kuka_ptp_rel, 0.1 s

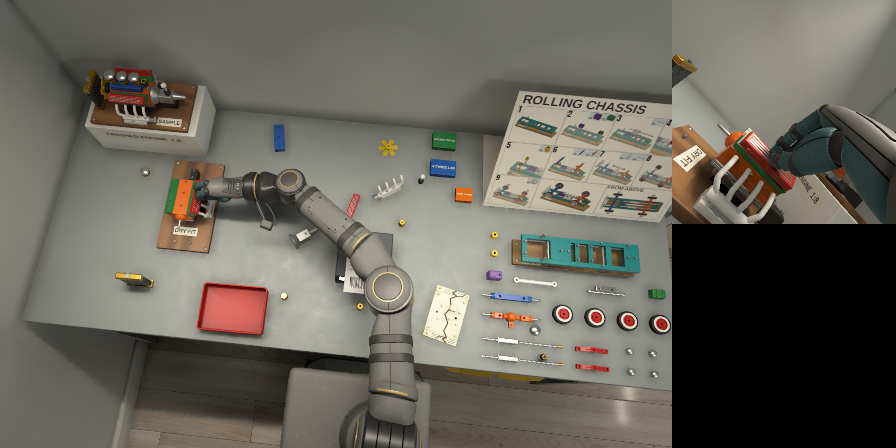R joints 5 95 79 57 3 40 -101, 517 431 95, 0 71 -71, -6 71 71, 0, tips 13 38 104, 17 45 105, 3 40 104. Torso joints 520. Base. Camera 139 89 1153, 31 3 -95, 11 -99 0

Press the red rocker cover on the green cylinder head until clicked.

PTP_REL {A1 1.47, A2 -0.79, A3 0.02, A4 1.88, A5 0.07, A6 -0.31, A7 0.43}
SET_base({forward 0.1, left 0.5, turn_left 0.07})
